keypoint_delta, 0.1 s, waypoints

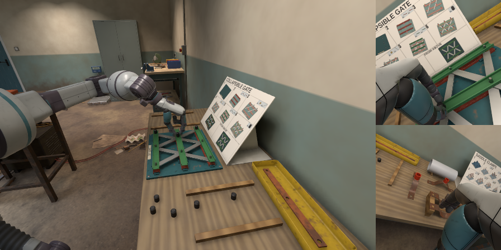R -190 252 57, 0 100 0, 99 0 -17, 119, tips 21 -14 152, 30 130 154, 6 130 155. L -58 370 700, 7 100 1, -98 8 -17, 2, tips 23 -42 153, 25 -73 155, 8 -56 78. Camera 424, -1 43 90, 100 2 0

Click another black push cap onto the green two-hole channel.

R500500500 L501508500503500501494501499t502479493i503519494m500501501
